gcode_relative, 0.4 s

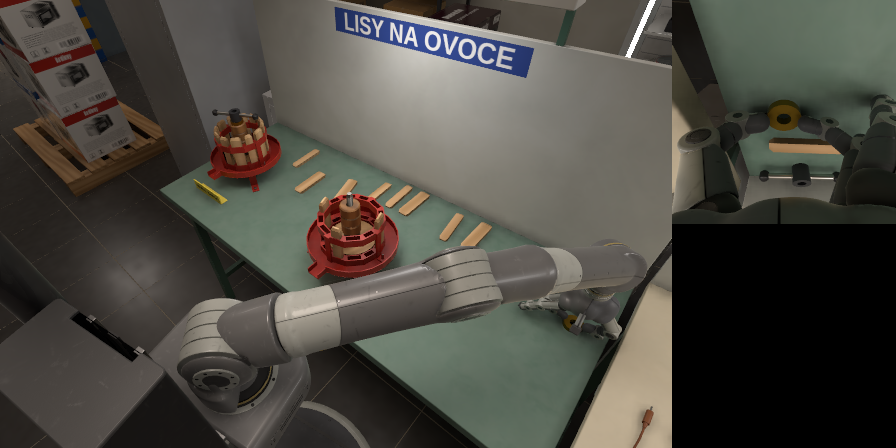R 625 -546 13, 17 -3 -98, 21 98 0, 34, tips 0 -30 158, 30 115 165, 0 28 160, -30 114 166. Base. Camera -101 -361 926, 59 41 -70, 51 -86 -7

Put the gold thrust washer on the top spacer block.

G91 G1 X-1.5 Y17.3 Z29.3 A0.0 B0.1 C-2.2 S19.4
M100 (thumb) 0.0 2.9 -0.9
M100 (index) 0.0 -6.8 3.7
M100 (middle) 0.0 -4.3 -1.3
M100 (ring) 0.0 -3.1 2.0
